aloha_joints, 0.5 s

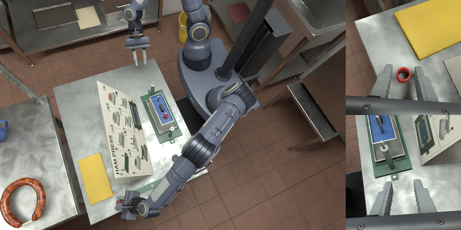R joints 22 16 1 124 29 45 57, 364 -188 186, 11 63 -77, 99 -17 0, 32. L joints 20 66 -19 57 56 40 81, 689 380 29, 56 -33 -76, -50 -86 0, 33. Torso joints 578. Base. Camera 553 422 1102, -23 -30 -93, -91 40 10
[0.347, 1.148, -0.334, 0.987, 0.983, 0.697, 1.418, 0.30, 0.377, 0.272, 0.023, 2.156, 0.507, 0.792, 0.991, 0.29, 0.578, 0.000, 0.000, 0.000]

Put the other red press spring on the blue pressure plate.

[0.343, 1.149, -0.339, 0.985, 0.979, 0.698, 1.426, 0.15, 0.377, 0.272, 0.023, 2.155, 0.507, 0.792, 0.991, 0.29, 0.578, 0.000, 0.000, 0.000]
